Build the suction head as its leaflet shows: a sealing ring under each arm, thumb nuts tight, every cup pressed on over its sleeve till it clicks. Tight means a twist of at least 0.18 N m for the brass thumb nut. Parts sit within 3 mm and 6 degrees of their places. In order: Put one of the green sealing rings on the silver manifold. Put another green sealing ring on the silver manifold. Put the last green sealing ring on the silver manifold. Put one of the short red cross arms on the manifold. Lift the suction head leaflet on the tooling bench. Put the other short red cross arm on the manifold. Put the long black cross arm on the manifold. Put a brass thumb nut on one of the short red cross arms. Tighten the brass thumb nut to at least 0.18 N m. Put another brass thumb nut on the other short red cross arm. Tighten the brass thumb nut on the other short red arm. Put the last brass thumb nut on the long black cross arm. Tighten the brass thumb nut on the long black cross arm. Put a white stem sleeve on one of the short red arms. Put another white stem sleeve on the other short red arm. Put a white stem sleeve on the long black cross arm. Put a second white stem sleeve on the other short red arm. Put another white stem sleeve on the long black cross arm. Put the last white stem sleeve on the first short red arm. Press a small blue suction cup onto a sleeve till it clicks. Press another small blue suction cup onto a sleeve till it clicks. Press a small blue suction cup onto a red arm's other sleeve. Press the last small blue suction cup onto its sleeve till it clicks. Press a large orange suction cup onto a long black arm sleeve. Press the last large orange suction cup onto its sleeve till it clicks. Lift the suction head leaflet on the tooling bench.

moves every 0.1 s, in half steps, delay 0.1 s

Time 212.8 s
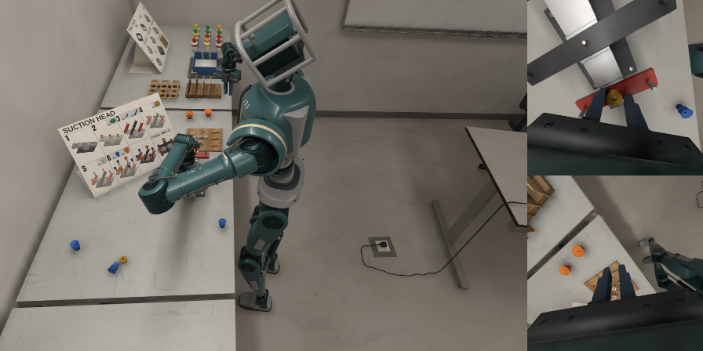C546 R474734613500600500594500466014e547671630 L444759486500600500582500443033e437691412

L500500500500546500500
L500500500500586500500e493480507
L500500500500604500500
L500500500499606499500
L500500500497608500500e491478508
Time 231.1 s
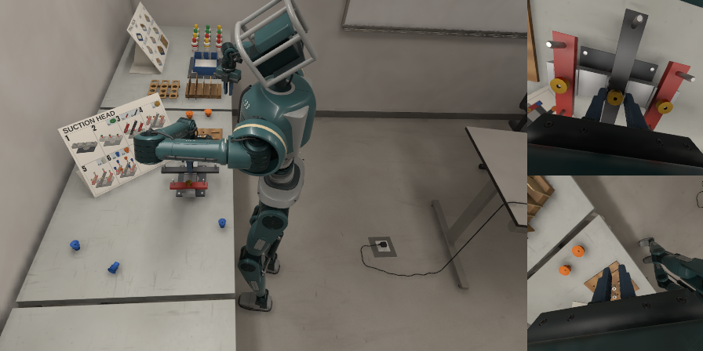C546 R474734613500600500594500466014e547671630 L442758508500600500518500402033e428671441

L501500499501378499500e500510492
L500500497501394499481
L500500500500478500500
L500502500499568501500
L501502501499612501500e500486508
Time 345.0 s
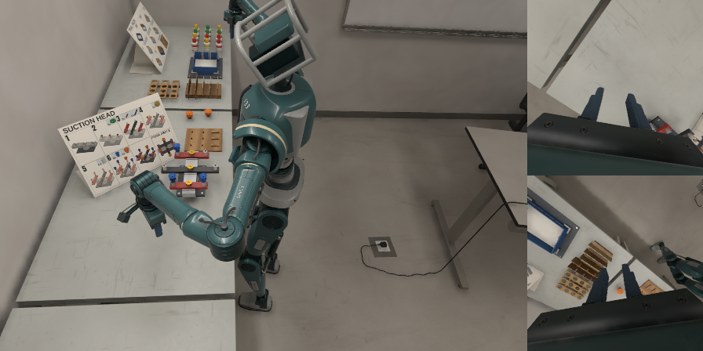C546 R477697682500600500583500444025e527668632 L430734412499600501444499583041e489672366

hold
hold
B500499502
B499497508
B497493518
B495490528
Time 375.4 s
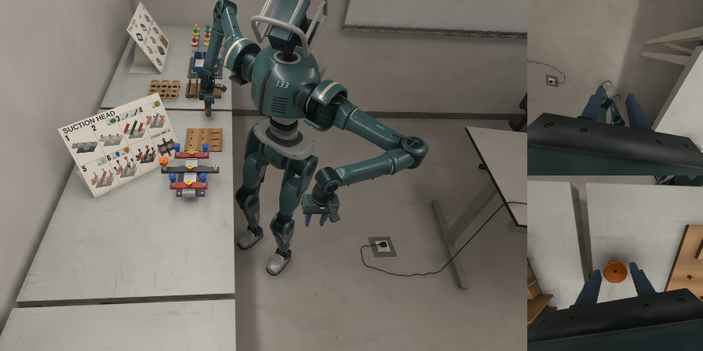C546 R447773628500600500533500406050e468651655 L559734425499600500400499492041e629673454

R500510500500502500475
R500506500
R500504500
hold
hold
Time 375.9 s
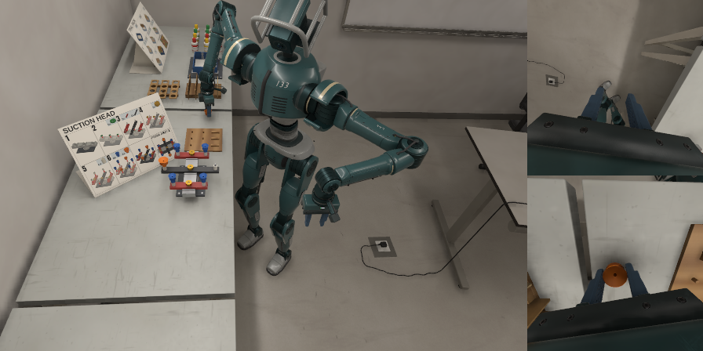C546 R447775628500600500532500405035e467653656 L559734425499600500400499492041e629673454

hold
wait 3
R500492500500500500490
R499478499
R496456493
R492438486
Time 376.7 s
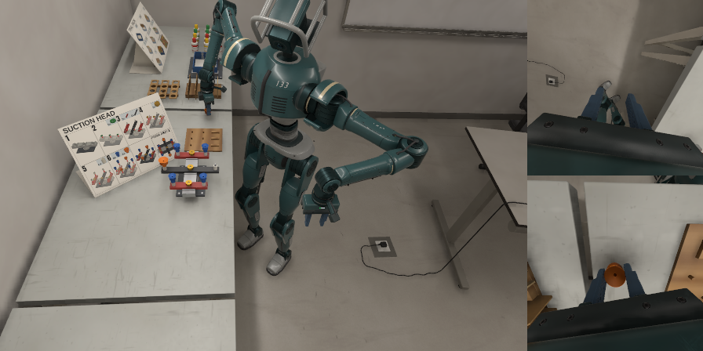C546 R446772628500600500532500405031e468651655 L559734425499600500400499492041e629673454

R480424466500498500500
R468416445
R456416428
R451424416
R448432408e470512499
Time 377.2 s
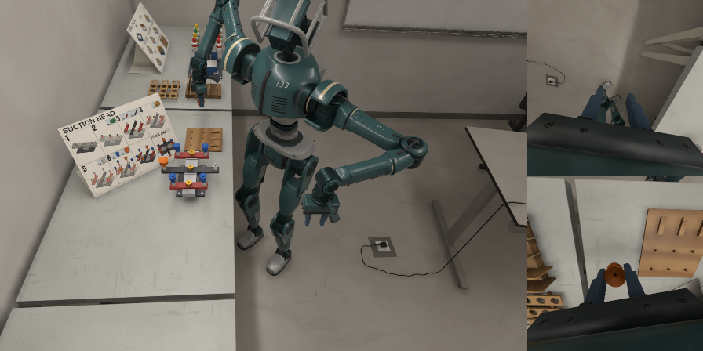C546 R438751615500600500532500405031e470639651 L559734425499600500400499492041e629673454

R449438404e455528500
R452442398e436540493
R455446392e421550488
R461448390e410558480
R469450387e400566464
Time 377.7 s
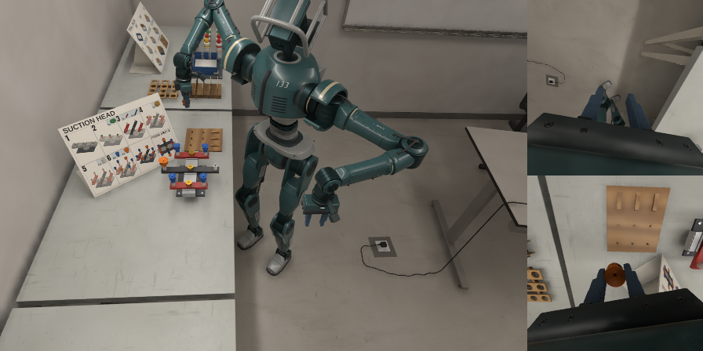C546 R425736588500600500532500405031e457646650 L559734425499600500400499492041e629672454

R483452384e395576452
R499454383e394588436
R516458383
R530462386500500500500
R546468390
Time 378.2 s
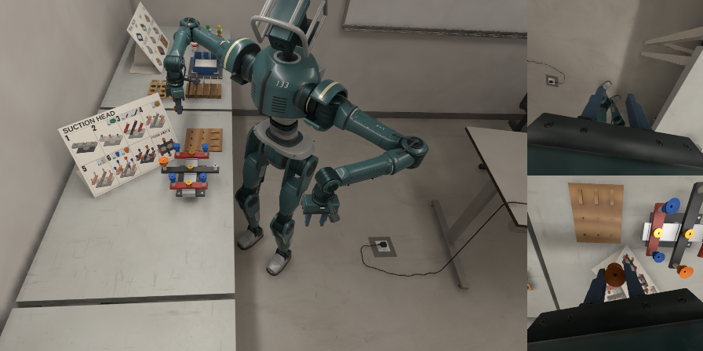C546 R425724557500600500532500405031e429667635 L559734425499600500400499492041e629672454

R561474394e427578358
R574482398e442546351
R582492404e457510357
R589504411e471484363
R592516417e483480370
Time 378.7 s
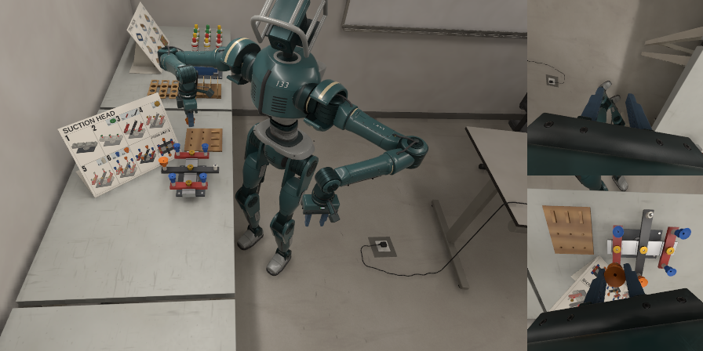C546 R443719530499600501532501405031e411683598 L559734425499600500400499492041e629672454

R588536424e500504376
R582556432e514528387
R568576446
R548586461
R528582477
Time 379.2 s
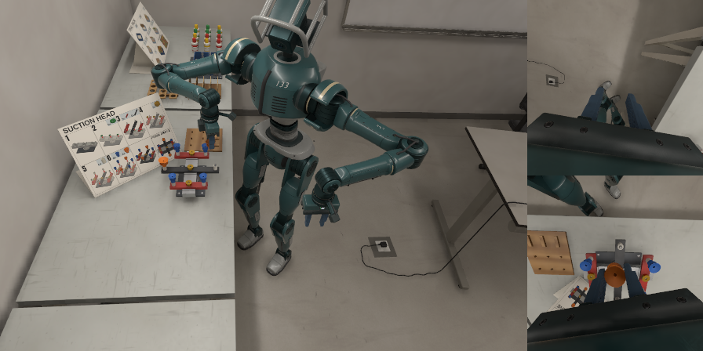C546 R465732512499600501533501405031e412686566 L559734425499600500400499492041e629672454

R514570489
R504550496
R501530499
R500514500
hold
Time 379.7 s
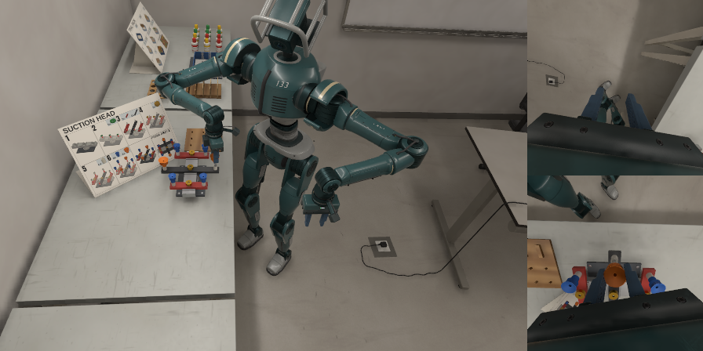C546 R468746510499600500533500405032e415695563 L559734425499600500400499492041e629672454

hold
R500500500500500500490
hold
R500502500
R501506501
R501508501
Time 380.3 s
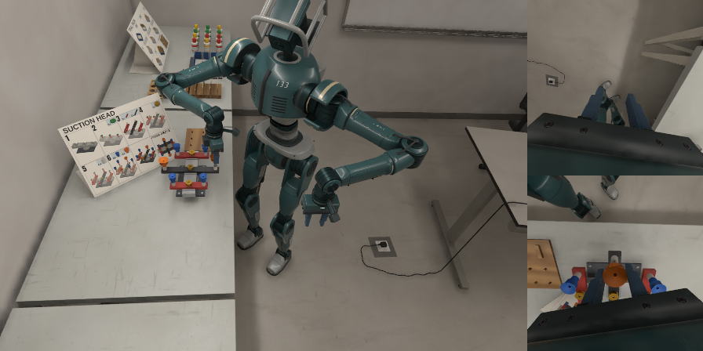C546 R468747510500600500532500405036e415695563 L559734425499600500400499492041e629672454

R500510500
R500510500
R500510500
R500510500
R500512500
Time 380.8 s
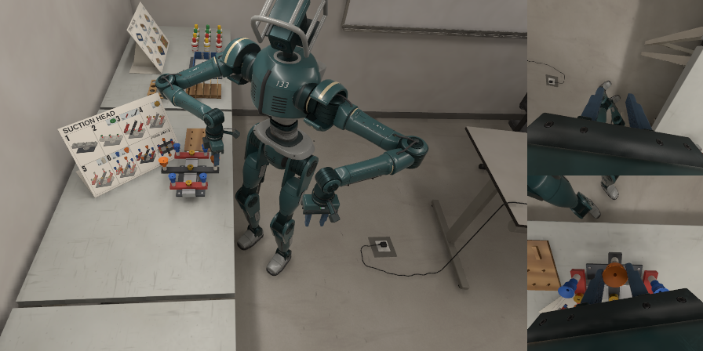C546 R468749510500600500533500405037e415696564 L559734425499600500400499492041e629672454

R500512500
R500510500
R500510500
R500510500
R499512501
